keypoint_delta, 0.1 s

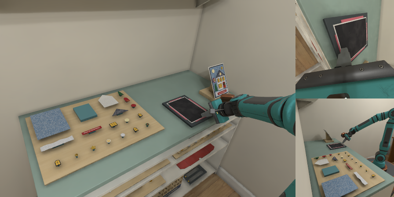R 348 590 777, -41 71 57, -42 -71 57, 0. Camera 1417, 4 55 83, 100 -8 0

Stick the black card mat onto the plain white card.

R486498519502504498498497503
